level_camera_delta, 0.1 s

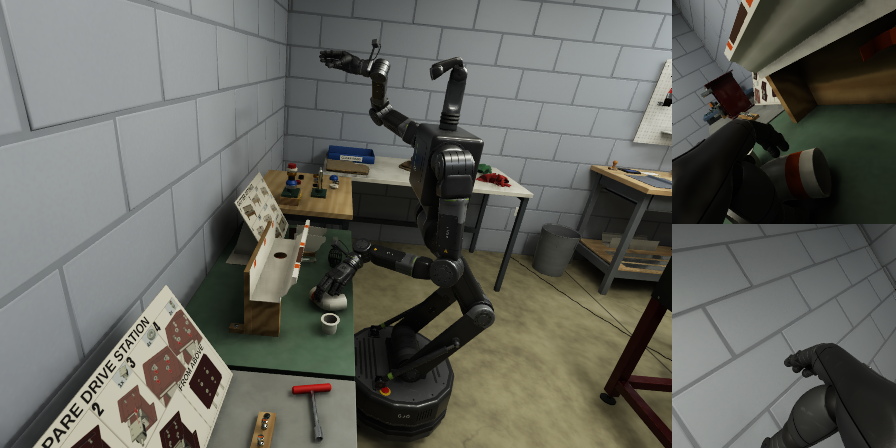R -39 -4 1627, -95 15 -28, -31 -35 88, 96, tips 15 -12 123, 21 106 124, 4 106 125, -13 107 122, -28 104 102. L 25 739 1056, -37 88 -30, 44 44 78, 68, tips 15 -5 125, 24 -88 125, 7 -88 125, -10 -41 66, -22 -39 60. Base. Camera 772, 4 40 92, 100 -9 0

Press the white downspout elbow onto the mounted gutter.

R501500500500500500500 L499502500500500500501t500500500i500500500m500500500r500500500l500500500
